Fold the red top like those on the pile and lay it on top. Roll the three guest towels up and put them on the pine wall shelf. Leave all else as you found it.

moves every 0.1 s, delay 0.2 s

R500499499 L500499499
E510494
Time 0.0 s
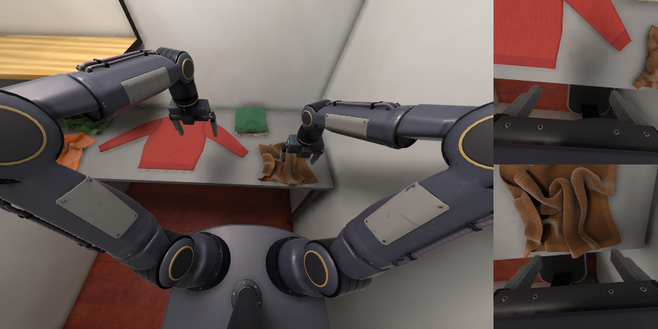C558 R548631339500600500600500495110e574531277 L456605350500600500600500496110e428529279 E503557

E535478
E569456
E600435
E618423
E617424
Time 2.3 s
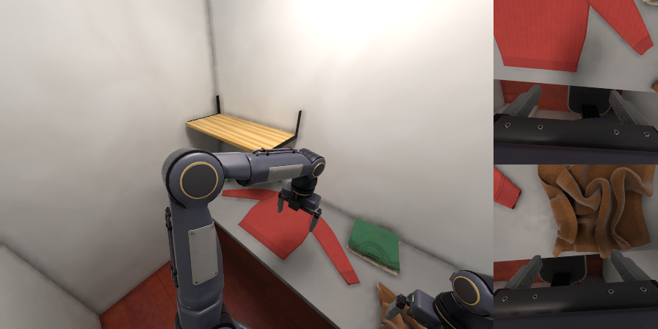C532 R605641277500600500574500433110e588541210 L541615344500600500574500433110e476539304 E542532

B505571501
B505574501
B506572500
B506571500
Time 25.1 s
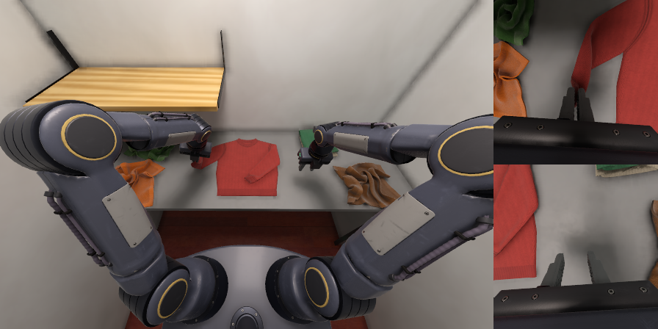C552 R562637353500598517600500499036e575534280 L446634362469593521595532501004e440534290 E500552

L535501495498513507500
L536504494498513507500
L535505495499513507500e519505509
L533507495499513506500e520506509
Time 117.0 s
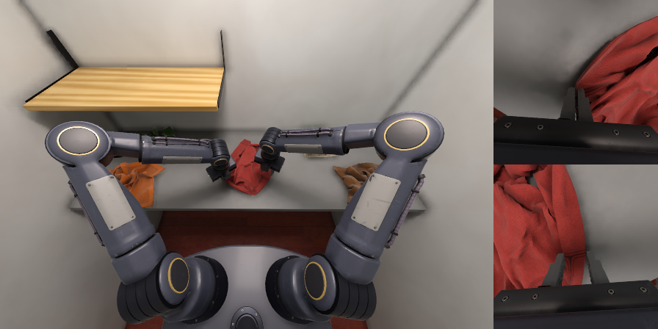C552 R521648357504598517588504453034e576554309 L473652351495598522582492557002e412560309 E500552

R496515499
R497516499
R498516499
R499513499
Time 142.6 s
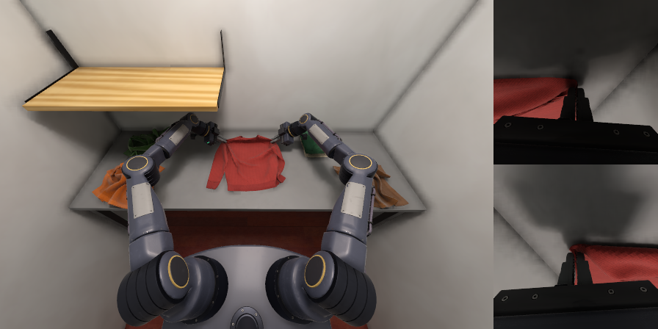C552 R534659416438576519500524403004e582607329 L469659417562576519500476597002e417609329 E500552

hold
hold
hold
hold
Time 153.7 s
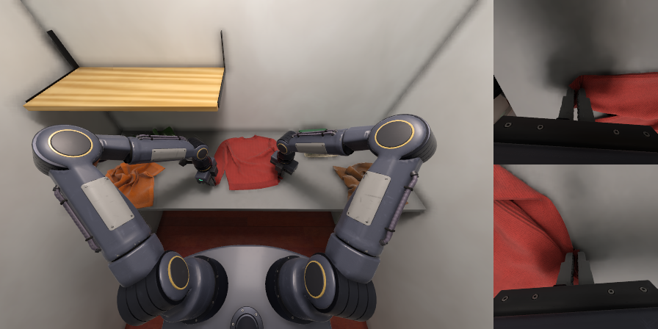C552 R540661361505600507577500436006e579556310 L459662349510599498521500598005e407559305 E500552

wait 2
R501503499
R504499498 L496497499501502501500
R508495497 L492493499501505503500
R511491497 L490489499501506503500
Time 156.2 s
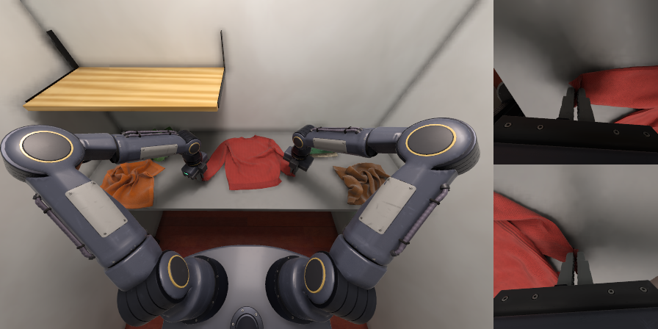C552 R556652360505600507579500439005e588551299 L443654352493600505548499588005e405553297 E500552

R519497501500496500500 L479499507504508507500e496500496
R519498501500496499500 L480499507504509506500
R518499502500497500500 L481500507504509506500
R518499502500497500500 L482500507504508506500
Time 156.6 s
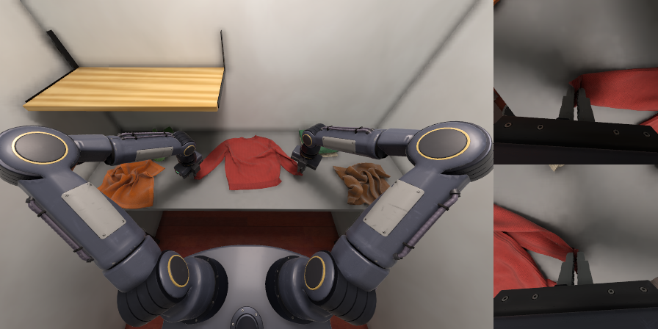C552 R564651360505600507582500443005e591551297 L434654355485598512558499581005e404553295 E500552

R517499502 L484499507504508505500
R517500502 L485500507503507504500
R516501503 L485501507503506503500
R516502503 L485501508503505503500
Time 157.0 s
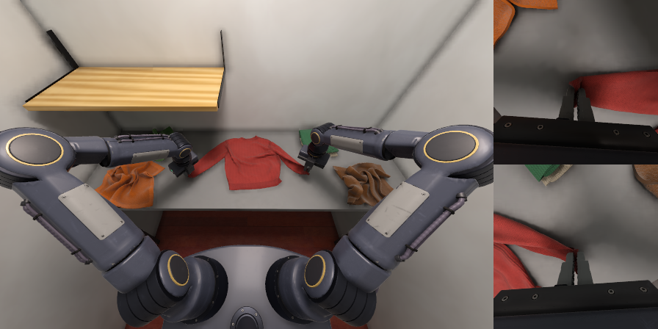C552 R571651362505600507584500445005e593552295 L427654358480596519567500574005e403552294 E500552

R515502503 L487501508503506503500
R516502504 L487501508503506503500
R516503505e508508502 L488502507503506502500
R516504505 L487503508504506502500
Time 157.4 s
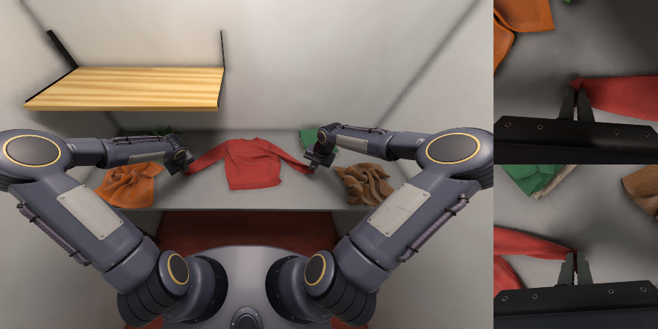C552 R577652363505600507584500445005e595553295 L422654361478595523573500569005e402553293 E500552

R514505505 L489503508504506502500
R514505505 L490503508503506503500
R513506506 L490503509503505503500
R513506506 L490503509503505503500
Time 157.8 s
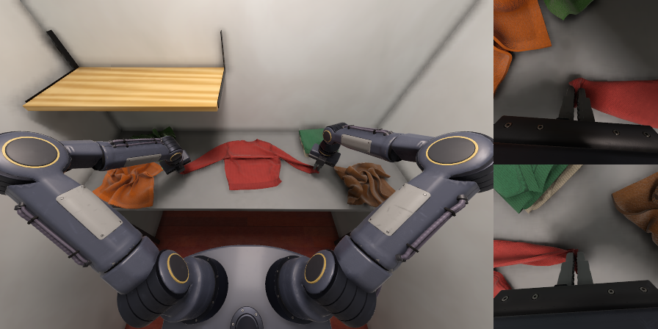C552 R584655366505600507584500445004e598556296 L417656365477593530579499562005e401554293 E500552

R513507506 L491503509503506503500
R512506506 L493503508503506502500
R507504503 L496502505
hold
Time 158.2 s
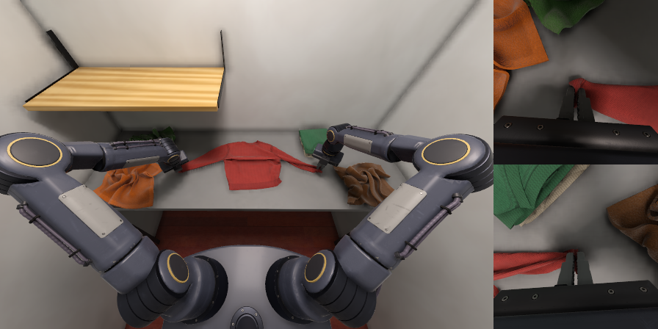C552 R589658369504600507584500445004e599560298 L413658369477590536584500555005e400555294 E500552

R501499499
hold
R499498499
R494492498
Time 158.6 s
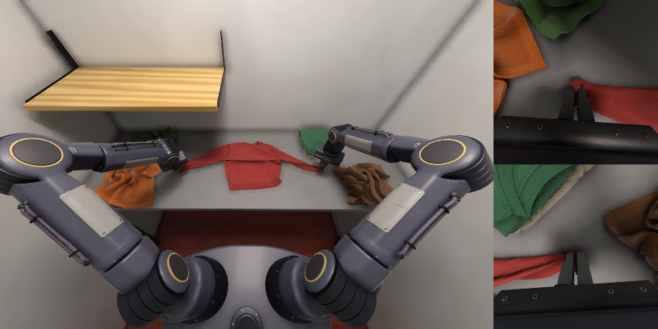C552 R590658369505600507584500445004e600560298 L413658370477590536584500554005e399555294 E500552

R489486497
R486483496
R486485496
R486486496
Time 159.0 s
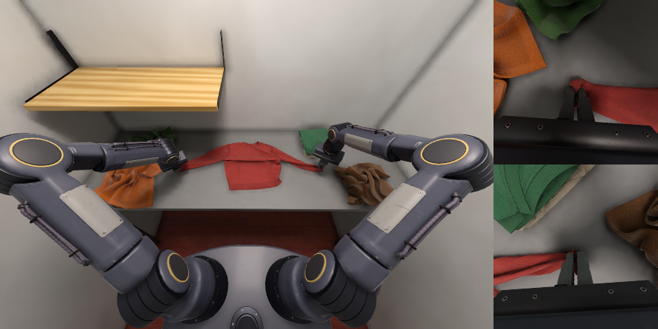C552 R587655369505600507584500445004e598557297 L413658370477590536584500554005e400555294 E500552

R486487496500499501500
R486486496500493501500
R487488496499487500500
R487489496499484500500
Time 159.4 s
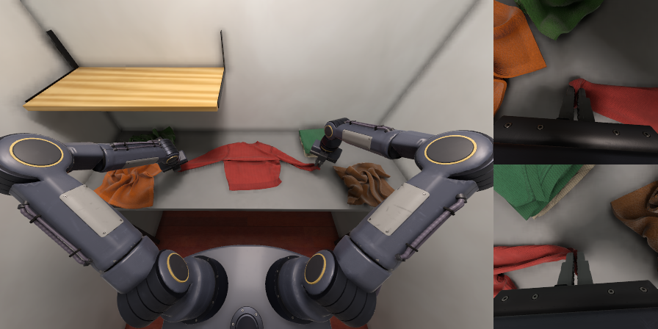C552 R581648367504600507586500448004e596554295 L413658370477590536584500554005e400555294 E500552

R487489496500482500500e502499497
R487489496500481500500e503500496 Le497503501
R488490496500480500500
R487490497500480500500
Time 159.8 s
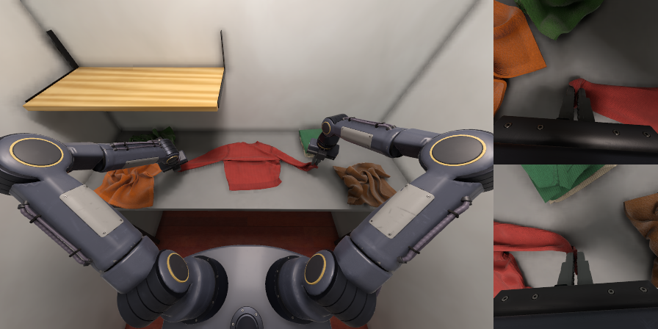C552 R576644366503600507595500468004e596553293 L413658370477590536584500554005e399556294 E500552

R488490496499481500500
R488490496499481500500
R488490497500480500500
R489491497500481500500
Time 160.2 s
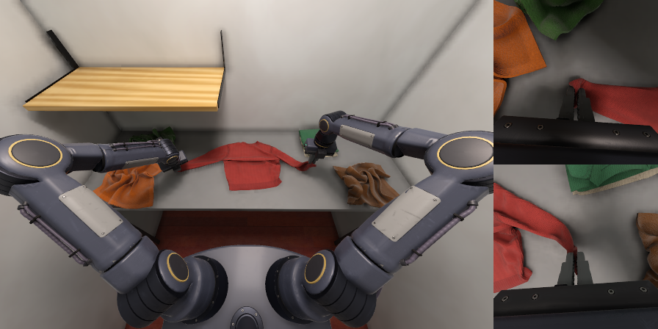C552 R570640365501600507600500498004e596552293 L413658370477590536584500554005e399556294 E500552

R489492497500481500500
R489492497500481501500
R490492496500481500500
R490492496500481500500e503504502
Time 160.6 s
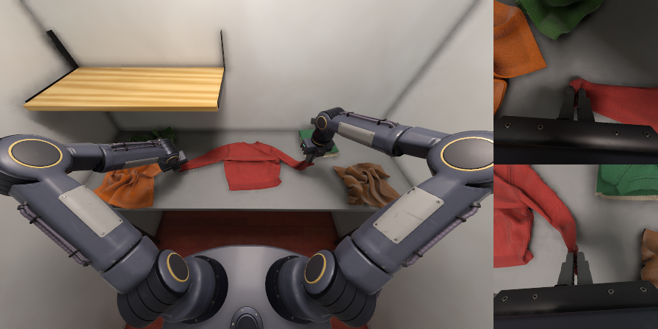C552 R566637364499600507598500522004e596552292 L413658370477590536584500554005e399556294 E500552

R490493497499480500500
R491494497499480500500
R491494497500481500500
R491494497500481500500
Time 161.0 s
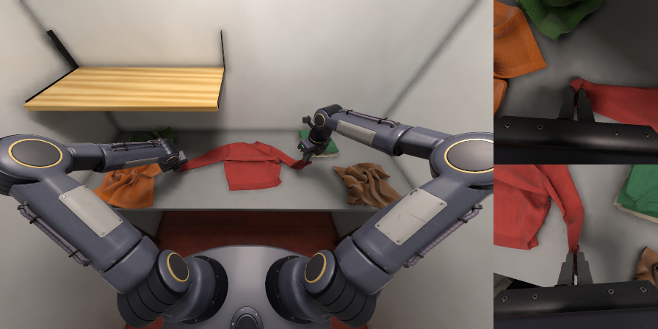C552 R562634363497600505588500548004e597553292 L413658370477590536584500554005e399556294 E500552

R492494497500481500500
R492494498500481500500
R491494497500480500500
R492495497500480500500
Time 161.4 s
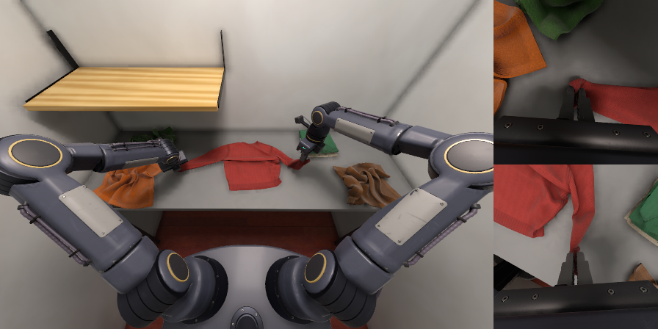C552 R558632362496600504569500572004e597553293 L413658370477590536584500554005e399556294 E500552

R493496497500481500500
R493496498500481499500
R493496498500481499500e502506506
R492496498500481500500
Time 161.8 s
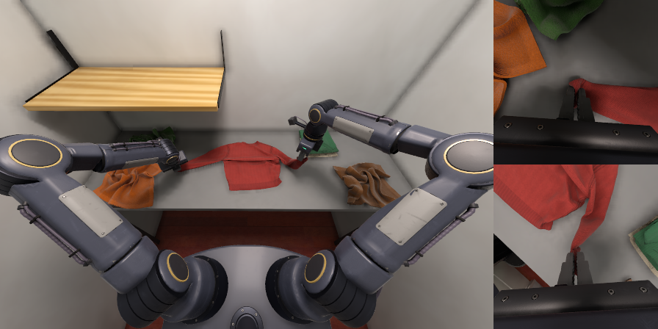C552 R555631361495600503550500587004e597554294 L413658370477590536584500554005e399556294 E500552

R494497497500481500500
R493497497500481500500
R493497497500481500500
R493498498500481500500
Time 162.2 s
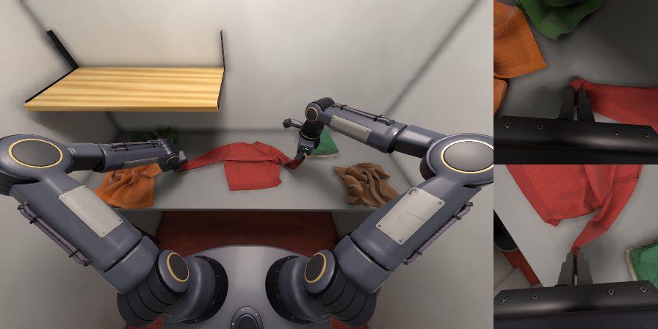C552 R553629361495600501525500597004e598556296 L413658370477590536584500554005e399556294 E500552

R494499498500480499500
R494499497500480499500
R494498497500482500500
R496498498500488500500e502506504
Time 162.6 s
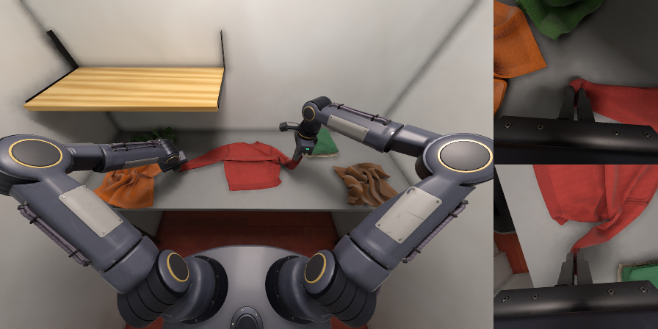C552 R550629360496600500497500600004e598558298 L413658370477590536584500554005e399556294 E500552

hold
hold
hold
R498500498500492500500
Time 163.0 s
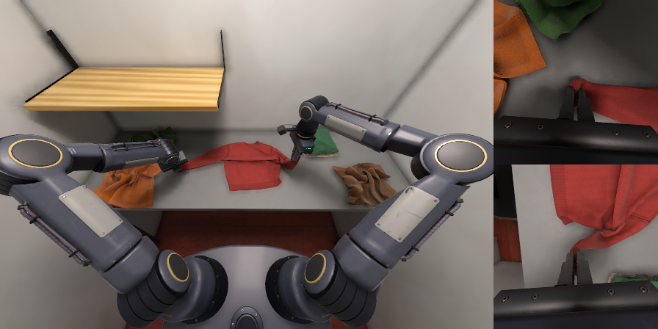C552 R548628360496600499483500599004e598559298 L413658370477590536584500554005e399556294 E500552

R495500498500485500500
R493500498500481500500
R494500498501481500500
R494500497501480500500
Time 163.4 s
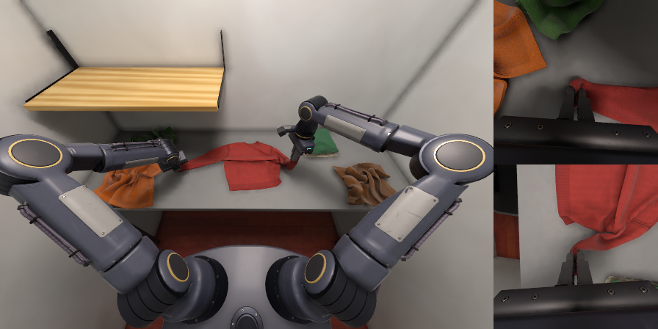C552 R547629359496600498467500594004e598560300 L413658370477590536584500554005e399556294 E500552

R494501497500480500500
R493502497500480500500
R493502498501481499500e500508508
R493501498502481498500
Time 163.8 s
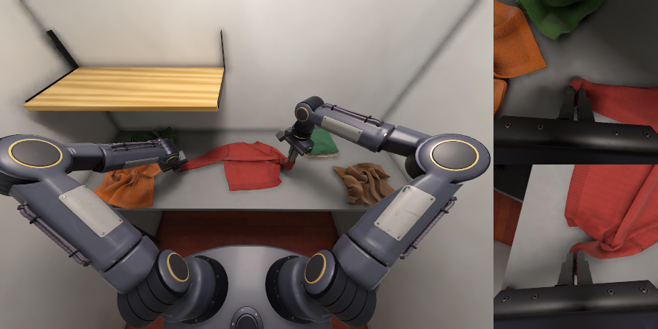C552 R545629359497600498445500584004e598562302 L413658370477590536584500554005e399556294 E500552

R493502497503480497500
R493503497504481496500
R492503497505481495500
R492503498505481495500
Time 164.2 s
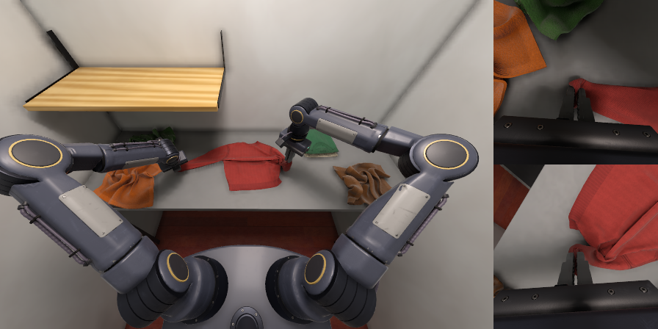C552 R541631358501600501422500563004e597563303 L413658370477590536584500554005e399556294 E500552

R492503497504481495500
R492503497504481494500
R492504497504480494500e495503507
R492504497503481494500e495504508
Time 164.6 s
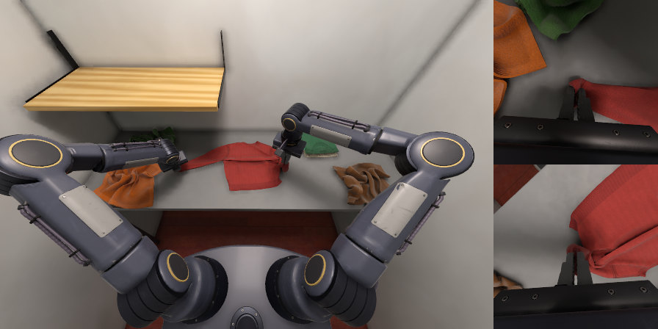C552 R538632357507599508410503543004e595562305 L413658370477590536584500554005e399556294 E500552

R492505497503481493500e493504508
R491506497502482493500
R490506497502481493500
R490505496502481493500
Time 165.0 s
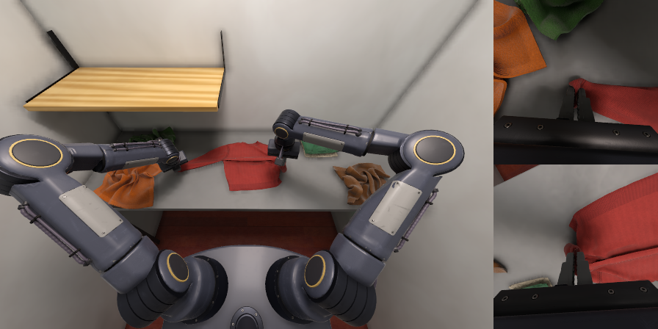C552 R534634357514598516402512514004e593563308 L413658370477590536584500554005e399556294 E500552

R490506496502481492500
R490507496502481491500
R489507497502482491500
R489506497501482492500
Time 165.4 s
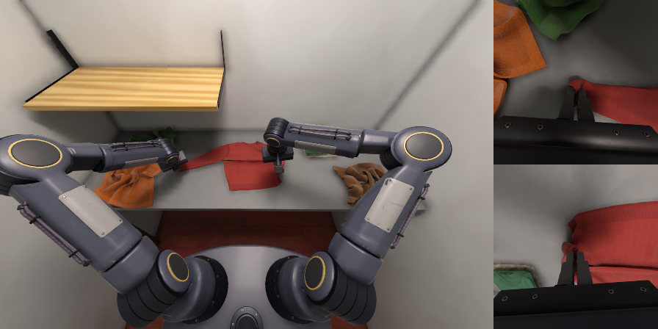C552 R531637356519596521403521491004e588564311 L413658370477590536584500554005e399556294 E500552

R489507496501482491500e488506512
R489508496501482491500
R487508496500482490500
R488508497500482490500
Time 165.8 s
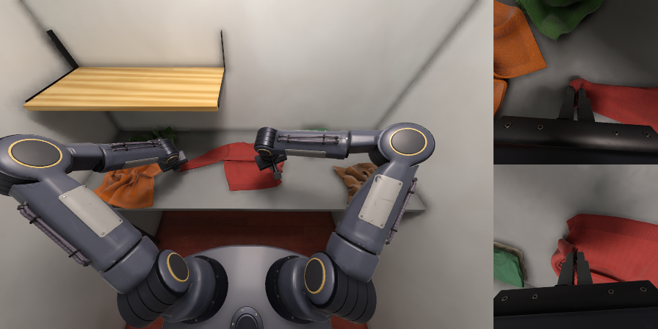C552 R525640354525592530413535465004e583565315 L413658370477590536584500554005e399556294 E500552

R488508496500482490500
R488509496500483490500
R487509496499483489500
R488510496499484490500e480508511
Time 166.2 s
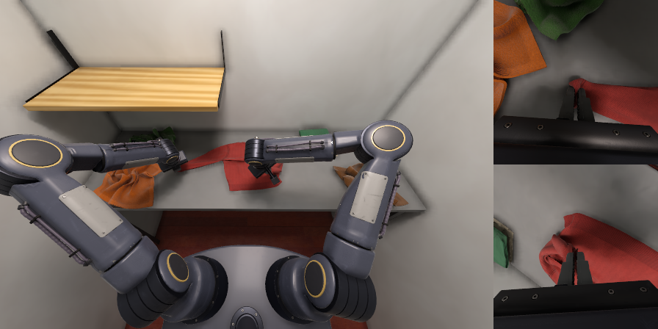C552 R520644353530588536430546445004e576566319 L413658370477590536584500554005e399556294 E500552

R487510496500486491500e480509511
R488510496502492493500e479509511
R487510496504497495500
R487512496505500496500
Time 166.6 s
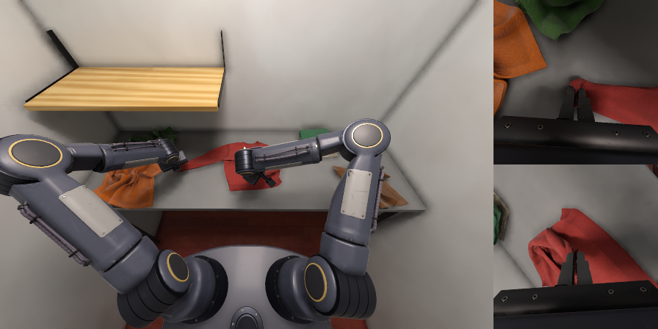C552 R515648352534584542448554434004e567569324 L413658370477590536584500554005e399556294 E500552

R487513496505500496500
R487515496505500496500
R488515496505499497500
R492510497
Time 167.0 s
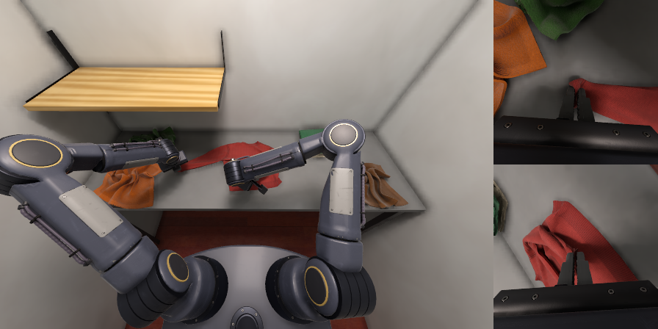C552 R510653351538579547452561437004e557573327 L413658370477590536584500554005e399556294 E500552

R497503498502500500500
hold
hold
hold
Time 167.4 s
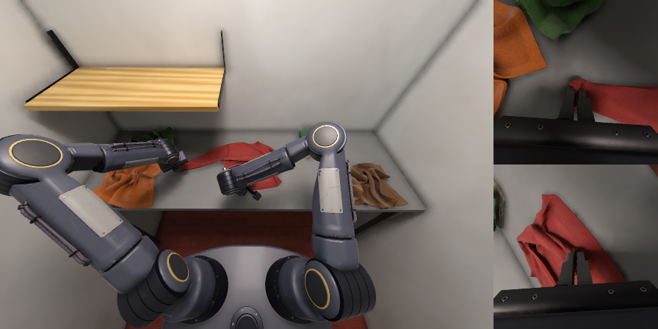C552 R507657350539577551453564440004e553575329 L413658370477590536584500554005e399556294 E500552

hold
hold
R502499500
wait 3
R511490500498503504500
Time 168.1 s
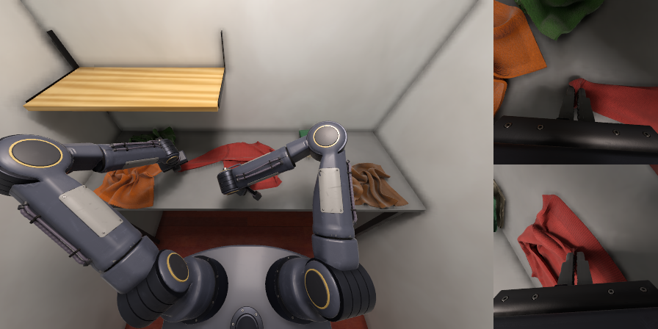C552 R508657350539577551453564440004e553575328 L413658370477590536584500554005e399556294 E500552

R522480502496507509500e539488489
R528476503496509512500e549486485
R528479503496509512500e546488483
R527481503495509511500
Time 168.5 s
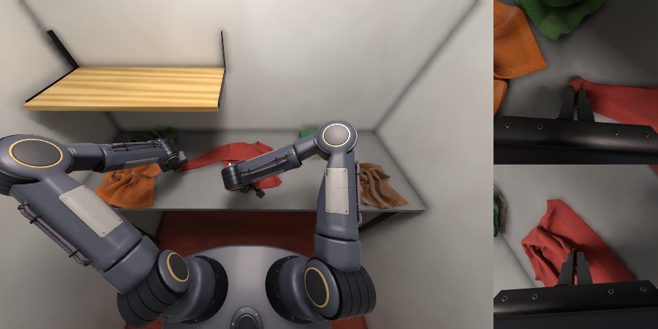C552 R514650351535582544442556441004e565570325 L413658370477590536584500554005e399556294 E500552

R526484502494510511500
R524485502495510511500
R523486503495510510500
R523487503494510510500
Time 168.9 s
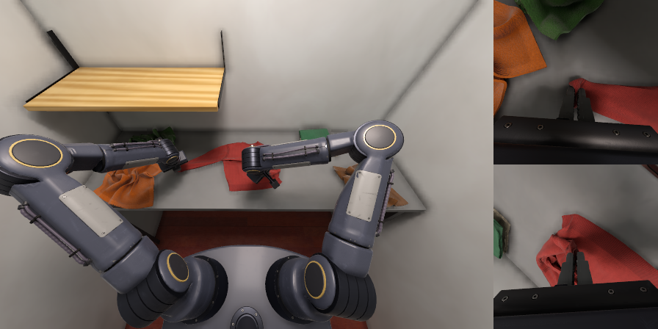C552 R525644353526590534427542447004e581566316 L413658370477590536584500554005e399556294 E500552

R521488502494511510500e527501483
R520489501494511510500
R519490502493510509500
R518490502493511509500
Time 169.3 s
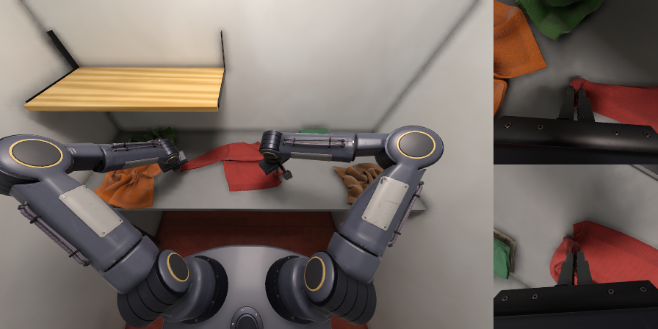C552 R533639354518596523414526456004e592565309 L413658370477590536584500554005e399556294 E500552

R517492501493511508500
R516493501493511508500
R515494501492511508500
R514495501492511508500
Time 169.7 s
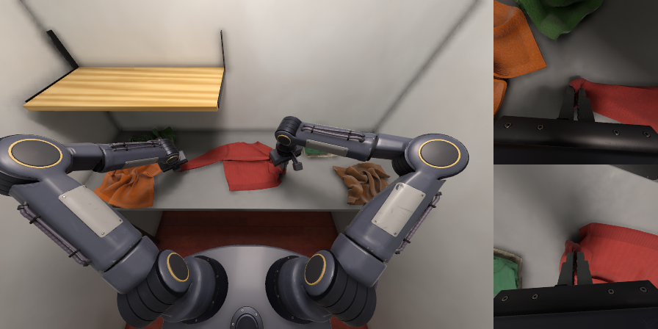C552 R540635355508599511406512467004e599565304 L413658370477590536584500554005e399556294 E500552

R513496501492511506500
R513498501495511504500
R513499501498511502500
R513499500500511500500
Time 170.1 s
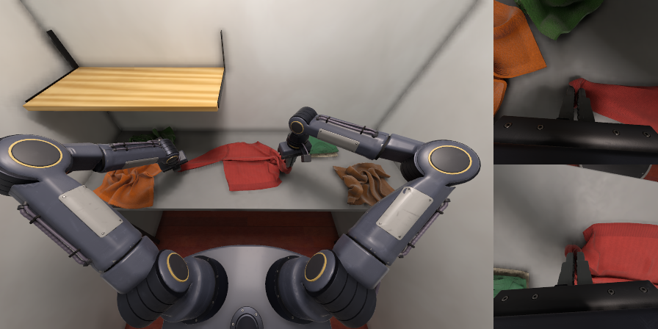C552 R545634356501600501402501480004e602567302 L413658370477590536584500554005e399556294 E500552

R513500500500511500500e505501496
R512502501500511500500
R513503501500511500500
R513504501501511500500
